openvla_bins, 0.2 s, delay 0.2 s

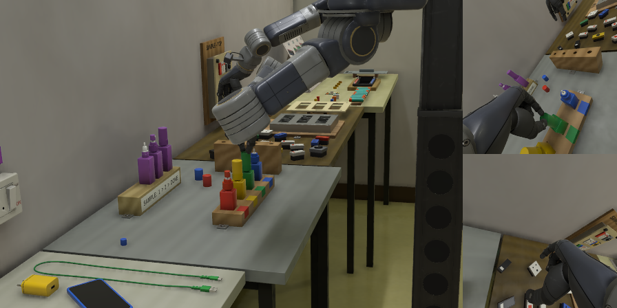R -1 -157 2148, 3 97 26, -69 -16 70, 47, tips 15 4 124, 15 89 125, 6 43 74, -10 40 66, -22 39 60. L 37 -17 1727, 2 96 27, 68 19 -71, 0, tips 14 -36 124, 16 -59 126, 7 -43 74, -10 -40 66, -22 -39 60. Base. Camera 576, -4 -96 -26

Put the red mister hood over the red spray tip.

129 128 127 128 128 128 124 128 128 128 128 128 128 128 128 128 128 128 128 128 128 128 112 115 143 128 128 127 59 128 128 128 128 127 128 128 128 128 128 128 128 128 128 128 128 128 128
